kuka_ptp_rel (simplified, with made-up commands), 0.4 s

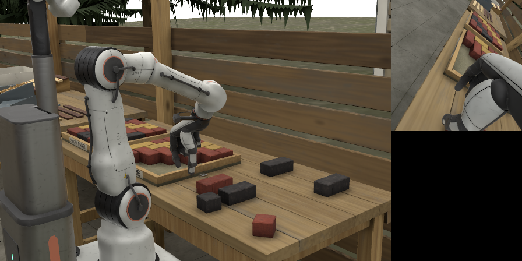R joints -11 -12 126 22 74 -115, 397 209 109, 1 2 -100, 6 100 2, 37, tips 21 26 177, 22 108 178, 9 62 106, -14 57 94, -30 56 85. Torso joints 352. Base. Camera -478 -1096 630, 56 79 -25, 81 -59 -3

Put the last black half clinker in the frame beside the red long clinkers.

PTP_REL {A1 14.73, A2 -1.41, A3 2.03, A4 -5.03, A5 9.80, A6 -14.51}
GRIP(37.8)
